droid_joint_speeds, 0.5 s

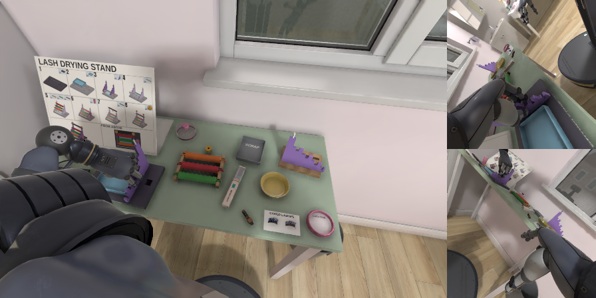R joints -38 62 -51 138 -56 -25 65, 149 -101 -9, 21 26 -94, 60 72 34, 96, tips 15 -13 123, 24 106 124, 6 106 125, -10 40 66, -21 40 59. L joints -41 30 54 115 92 -92 -97, 235 450 53, 26 3 -96, -30 95 -5, 2, tips 14 -37 124, 28 -54 125, 7 -53 125, -10 -43 56, -22 -42 51. Torso joints 706. Base. Head 33 51. Camera 113 41 611, 52 34 -78, 54 -84 0

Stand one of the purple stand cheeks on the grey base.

[0.00, 0.00, 0.00, 0.00, -0.01, 0.00, 0.01, 0.00, 0.000, 0.000, 0.000, 0.000, 0.000, 0.000, 0.000, 0.000, 0.000, 0.000, 0.000, 0.000, 0.000, 0.000, 0.000, -0.04, 0.02, 0.11, 0.08, 0.08, -0.06, 0.08, 0.88, -0.008, 0.069, 0.025, 0.018, -0.038, 0.011, 0.002, -0.040, 0.015, 0.000, 0.000, 0.000, 0.000, 0.000, 0.000, 0.000, 0.000, 0.000, 0.000, 0.00, 0.00]
